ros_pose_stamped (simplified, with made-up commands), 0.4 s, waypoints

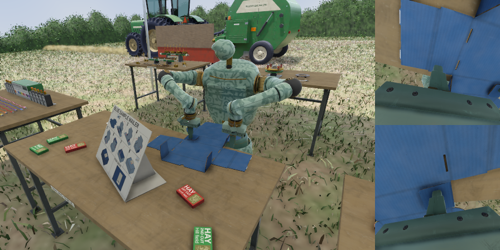R 531 -76 20, 1 0 -100, 6 -100 0, 0. L 573 199 54, 0 -6 -100, 6 -100 6, 0. Base. Camera 1502 524 623, -77 -49 -42, -52 85 -4
right_pose: {position: {x: 0.5307, y: -0.0764, z: 0.0201}, orientation: {x: 1.000, y: 0.030, z: 0.003, w: 0.001}}
right_gripper: {position: 0.0000}
left_pose: {position: {x: 0.5727, y: 0.1994, z: 0.0541}, orientation: {x: 0.999, y: 0.032, z: -0.003, w: 0.031}}
left_gripper: {position: 0.0000}
base: {forward: 0.0000, left: 0.0000, turn_left: 0.000}

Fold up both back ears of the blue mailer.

right_pose: {position: {x: 0.5312, y: -0.0754, z: 0.0125}, orientation: {x: 1.000, y: 0.031, z: 0.002, w: 0.001}}
right_gripper: {position: 0.0002}
left_pose: {position: {x: 0.5246, y: 0.1881, z: 0.0665}, orientation: {x: 0.988, y: 0.031, z: -0.003, w: 0.152}}
